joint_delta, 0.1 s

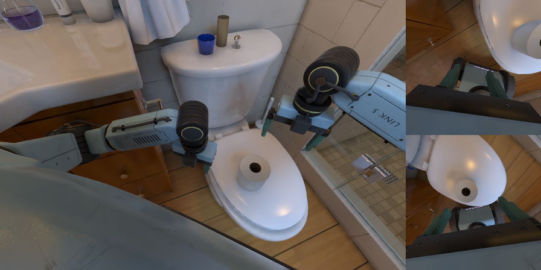R joints 69 21 -72 96 -109 101 -110, 444 -64 284, 0 0 -100, 0 -100 0, 110. L joints 31 37 -55 125 49 -107 71, 311 155 181, 0 0 -100, 8 -100 0, 60. Torso joints 81. Camera 89 31 670, 56 25 -79, 41 -91 0

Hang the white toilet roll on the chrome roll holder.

R484576510575512503499500 L602421404394519541569498 T501
